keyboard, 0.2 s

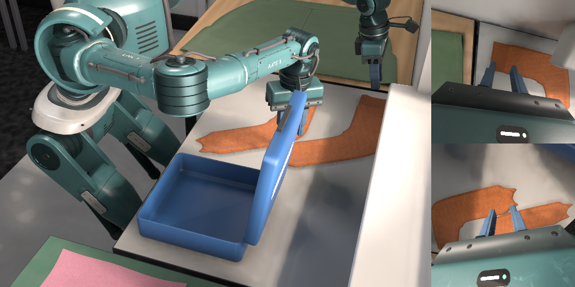R 156 712 956, -1 100 0, -98 -1 -20, 31. L 391 709 1157, 19 98 -8, -36 -1 -93, 32. Base. Camera 785, -1 62 79, 100 1 0

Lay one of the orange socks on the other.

R> d3 f32 s1 L> d5 f32 s2
